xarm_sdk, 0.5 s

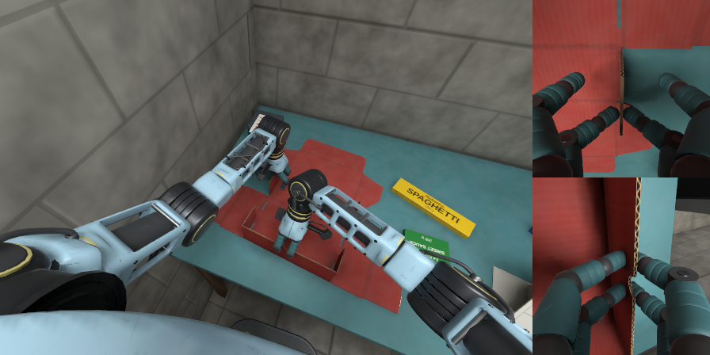R 356 37 870, -34 7 -94, -92 17 35, 0, tips 19 -2 129, 19 10 131, -19 11 131, -19 -2 129. L 576 139 872, 6 -1 -100, 17 99 0, 68, tips 19 42 131, 19 -42 131, -19 -9 127, -19 9 127. Base. Head 17 54. Camera 121 22 1512, 57 18 -81, 30 -95 0
right.set_servo_cartesian([356.1, 37.3, 870.1, 159.8, 0.2, -100.8])
right.set_gripper_position(0)
right.move_thumb(18.7, -2.1, 128.8)
right.move_index(18.6, 10.1, 131.2)
right.move_middle(-18.6, 10.6, 131.3)
right.move_ring(-18.6, -1.7, 128.9)
left.set_servo_cartesian([576.0, 139.3, 872.4, 179.9, 3.3, 170.2])
left.set_gripper_position(521)
left.move_thumb(18.6, 42.4, 131.2)
left.move_index(18.6, -42.2, 131.0)
left.move_middle(-18.6, -9.5, 127.1)
left.move_ring(-18.6, 9.4, 127.1)
base.move(0.0, 0.0, 0.0)
head.move(17.4, 53.6)

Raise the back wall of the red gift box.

right.set_servo_cartesian([356.4, 35.8, 862.7, 159.9, 0.0, -101.0])
right.move_thumb(18.8, 17.4, 116.9)
right.move_index(18.6, -25.1, 106.9)
right.move_middle(-18.6, -24.6, 107.9)
right.move_ring(-18.6, 26.7, 107.7)
left.set_servo_cartesian([567.7, 141.2, 876.8, 180.1, 3.3, 170.2])
left.set_gripper_position(523)
left.move_thumb(18.6, 42.7, 131.2)
left.move_index(18.6, -42.1, 131.0)
left.move_middle(-18.6, 2.2, 122.8)
left.move_ring(-18.6, -2.3, 122.8)
